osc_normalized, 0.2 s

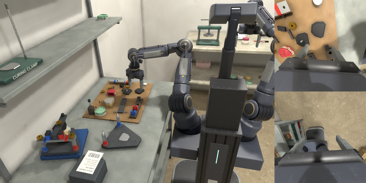R 418 -153 311, 0 0 -100, 0 -100 0, 110. L 207 509 85, 0 0 -100, -30 -95 0, 79. Base. Camera -953 124 799, 81 26 -53, 27 -96 -7

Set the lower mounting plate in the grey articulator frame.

[0.000, 0.000, 0.000, 0.000, 0.000, 0.000, -1.00, 0.214, -0.010, -0.076, -0.002, 0.011, -0.084, -0.44, 0.000, 0.000, 0.000]
